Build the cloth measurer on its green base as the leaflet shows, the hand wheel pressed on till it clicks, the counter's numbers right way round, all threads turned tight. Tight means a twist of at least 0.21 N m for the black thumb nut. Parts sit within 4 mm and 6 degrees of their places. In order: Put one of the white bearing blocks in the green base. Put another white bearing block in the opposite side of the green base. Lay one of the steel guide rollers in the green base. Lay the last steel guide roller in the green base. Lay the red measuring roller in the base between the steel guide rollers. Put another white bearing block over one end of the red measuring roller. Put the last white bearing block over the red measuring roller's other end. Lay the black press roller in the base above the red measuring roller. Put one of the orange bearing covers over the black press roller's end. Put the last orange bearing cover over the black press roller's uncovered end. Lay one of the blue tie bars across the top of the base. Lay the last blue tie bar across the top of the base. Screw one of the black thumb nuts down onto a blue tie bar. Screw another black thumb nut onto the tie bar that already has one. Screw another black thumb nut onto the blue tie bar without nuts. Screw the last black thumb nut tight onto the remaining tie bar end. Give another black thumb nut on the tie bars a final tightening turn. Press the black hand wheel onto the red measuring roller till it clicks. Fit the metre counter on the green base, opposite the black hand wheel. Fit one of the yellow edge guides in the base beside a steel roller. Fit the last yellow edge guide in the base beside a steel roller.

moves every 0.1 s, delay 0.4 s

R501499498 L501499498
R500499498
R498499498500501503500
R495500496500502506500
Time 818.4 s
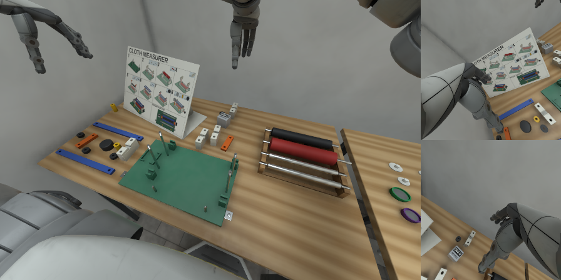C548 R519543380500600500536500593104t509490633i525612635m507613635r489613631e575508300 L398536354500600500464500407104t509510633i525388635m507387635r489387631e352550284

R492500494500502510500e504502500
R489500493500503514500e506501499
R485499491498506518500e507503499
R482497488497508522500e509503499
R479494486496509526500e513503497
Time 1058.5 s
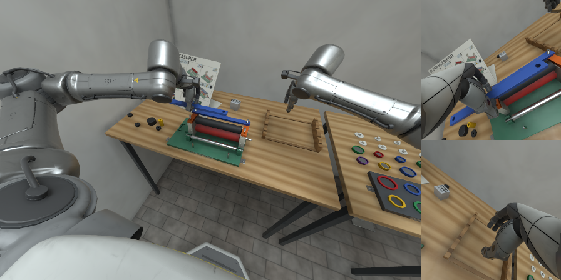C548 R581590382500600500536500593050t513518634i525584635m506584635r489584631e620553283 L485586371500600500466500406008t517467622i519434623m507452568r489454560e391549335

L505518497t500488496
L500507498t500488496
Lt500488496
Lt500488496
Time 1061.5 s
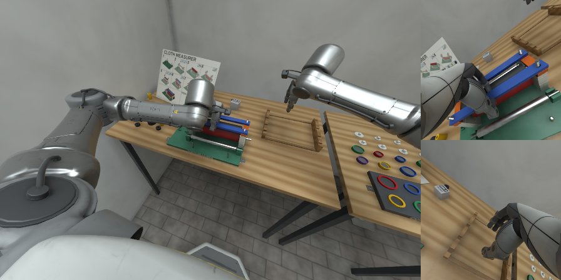C548 R581590382500600500536500593050t513518634i525584635m506584635r489584631e620553283 L502607367500600500466500406008t517467622i519435622m507452568r489454560e403566341

Lt500488496
Lt500488496
Lt500488496
Lt500488496
Lt500489497i502510496
Lt500495499i501505499
Lt500501500i500501500
Li500499500
Lt500501500
Li500499500
Lt500502500i500498500
Lt499506500i499493500m500500502r500501502
Lt499506500i499492500m500501506r500501505
Lt500503500m500500506r500503507
Lm500500507r500502507
L500490499m500500506r500501506
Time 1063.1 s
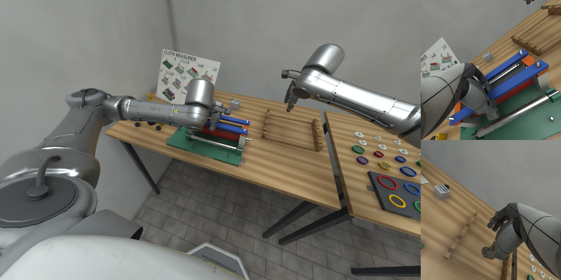C548 R581590382500600500536500593050t513518634i525584635m506584635r489584631e620553283 L502607367500600500466500406013t516470622i519431623m507452568r489454560e403566341

L501479500m500501505
L501473509501500500500
L501473521501501500500r500500501
L500476530500501500500
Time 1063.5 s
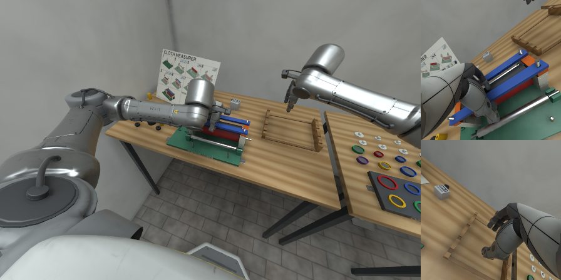C548 R581590382500600500536500593050t513518634i525584635m506584635r489584631e620553283 L502607367500600500466500406020t516475622i518424623m507452576r489457568e403565341

L500481532500501500500
L500486527500501500500
L501490519
L501494510
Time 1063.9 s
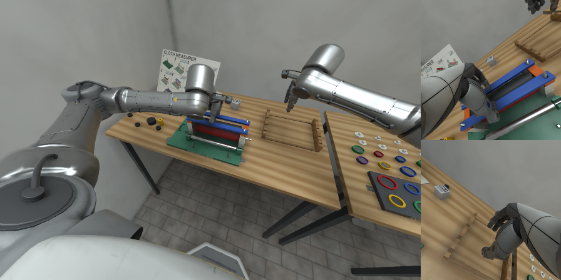C548 R581590382500600500536500593050t513518634i525584635m506584635r489584631e620553283 L502596374500600501465501406019t516474622i518424623m507453580r489457571e404559343

L500497503
hold
hold
hold
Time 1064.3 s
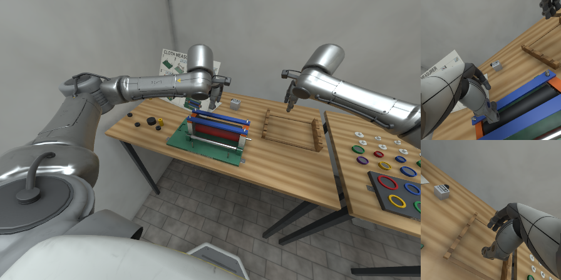C548 R581590382500600500536500593050t513518634i525584635m506584635r489584631e620553283 L502591385500600500464500407019t516474622i518424623m507453580r489457571e406556343

hold
Lt500500501i500500501
Lt499504505i499494506
Lt497515511i498482512
Lt495527511i499475511
Lt495530505i500474504
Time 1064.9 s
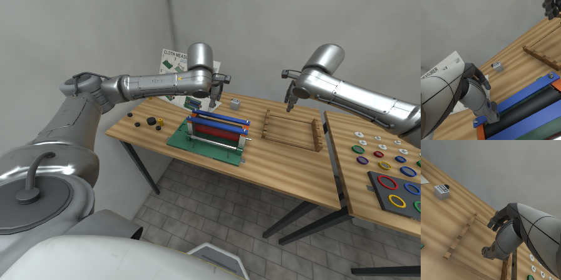C548 R581590382500600500536500593050t513518634i525584635m506584635r489584631e620553283 L502590385500600500465500406020t516474622i518424623m507453580r489457571e406556343

Li501483499
hold
hold
hold
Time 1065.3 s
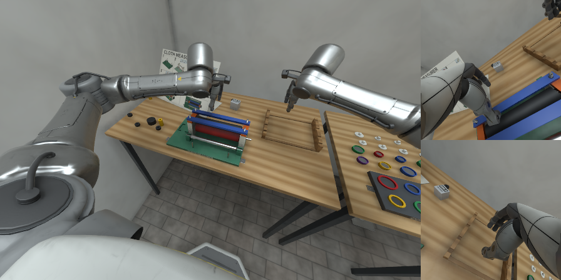C548 R581590382500600500536500593050t513518634i525584635m506584635r489584631e620553283 L502590385500600500465500406060t510500635i516396636m507453580r489457571e406556343

L492487499500495500500t501496501i500502501
L481477500500489500500t501492501i500506501e493483498
L468477501500484500500t502490501i500509501e484483493
L457484502500482500500t502489500i500510500
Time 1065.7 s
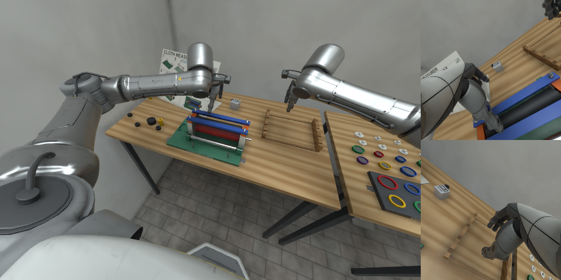C548 R581590382500600500536500593050t513518634i525584635m506584635r489584631e620553283 L502590385500600500465500406073t509510633i516388634m507453580r489457571e406556343

L450491503500482500500t502491500i500509500
L447498503499482501500t502491500i500509500
L447499503499482501500t502491500i500510500
L446499504500482501500t502490500i500511500
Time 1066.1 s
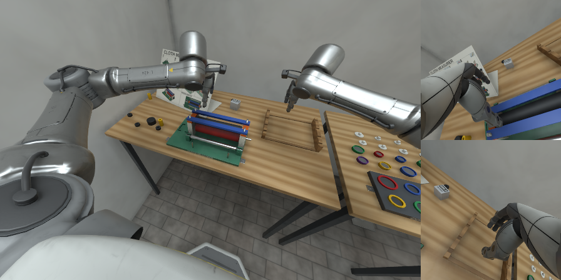C548 R581590382500600500536500593050t513518634i525584635m506584635r489584631e620553283 L489582386501600501485501401056t511498634i517398636m507453580r489457571e399550340

L446499503500482501500t502491500i500511500e473490479
L447500503500482501500t502491500i500510500e476487479
L449503503500482501500t500498500i500504500e478491480
L452507503500482500500t499504500
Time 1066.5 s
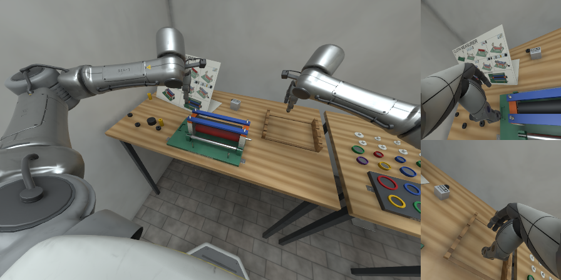C548 R581590382500600500536500593050t513518634i525584635m506584635r489584631e620553283 L466582388501600500513500401038t512487634i517411636m507453580r489457571e385547331

L459518502500482500500t500502500i500502500
L466529501500481501500t501497500
L474540501500481501500t501495500
L481546501500482501500t500495499i500505499
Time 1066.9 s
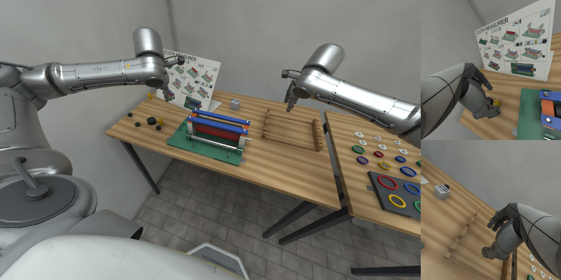C548 R581590382500600500536500593050t513518634i525584635m506584635r489584631e620553283 L443584390501600500539500408029t513482634i517419636m507453580r489457571e375542321

L483549500500483501500t501488498i501512498m500500498r500500497
L485546500500484501500t500499500i499499500m500500501r500500501
L490537499500489501500i499495501m500500501r500500501e506518506
L496525498500495500500i499493501
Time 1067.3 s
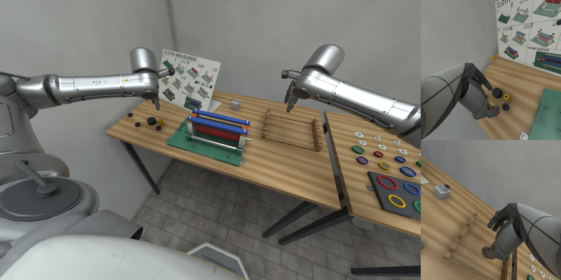C548 R581590382500600500536500593050t513518634i525584635m506584635r489584631e620553283 L430600391501600500563500423024t514478634i517422635m507453580r489457571e372548319

L499512498
hold
hold
L501499499
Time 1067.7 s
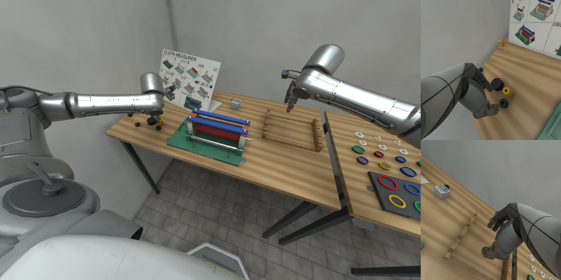C548 R581590382500600500536500593050t513518634i525584635m506584635r489584631e621553283 L426617391500600500575500434023t514477634i516422636m507453580r489457571e374555320

L501501499
L501509499
L501518499
L501522499501500500500
L501521499
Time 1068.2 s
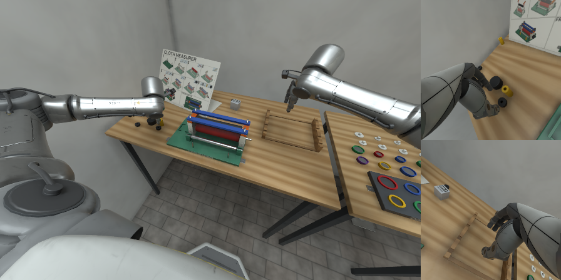C548 R581590382500600500536500593050t513518634i525584635m506584635r489584631e620553283 L426618392500600500575500434024t514477634i516421636m507453580r489457572e374556321

L501518499
L500514499
L500507499
L501502498
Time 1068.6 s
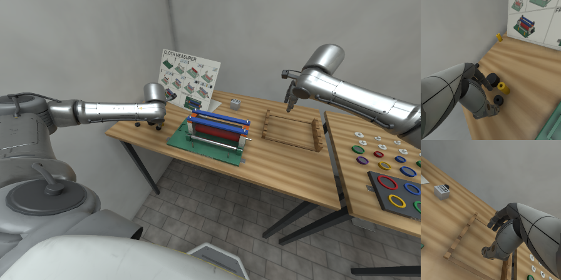C548 R581590382500600500536500593050t513518634i525584635m506584635r489584631e620553283 L426626392500600500575500434024t514477634i516421636m507453580r489457572e375561321

L501499498
Lt501496500i500504500
Lt501495500i500506500
Lt501495500i500506500
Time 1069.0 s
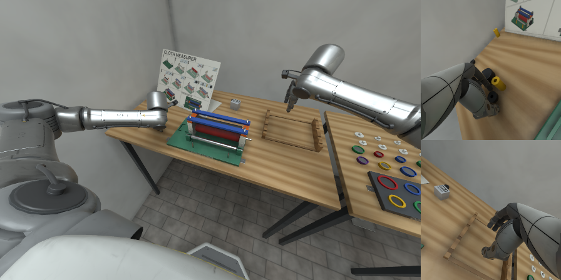C548 R581590382500600500536500593050t513518634i525584635m506584635r489584631e620553283 L426632392500600500575500434024t514477634i516421636m507453580r489457572e375564321

Lt501496500i500506500
Lt500496500i500507499
Li500507499
Lt501497500i501506500
